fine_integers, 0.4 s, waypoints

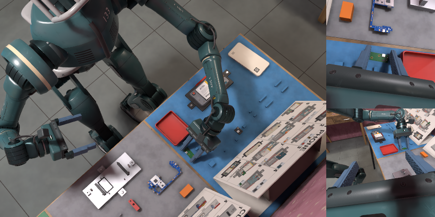R 287 -232 201, 35 88 -32, 94 -30 18, 110. L 540 -28 16, -10 -68 -73, -99 15 0, 44. Base. Camera 791 -321 1400, -29 24 -93, 73 68 -5
28702,-23201,20085,-16722,-13985,-13696,11000,54008,-2821,1561,16256,-18864,6494,4358,0,0,0

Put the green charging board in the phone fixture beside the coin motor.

28757,-23210,20058,-16723,-13982,-13692,11000,53786,-2590,3462,16264,-18884,6493,4079,0,1,0
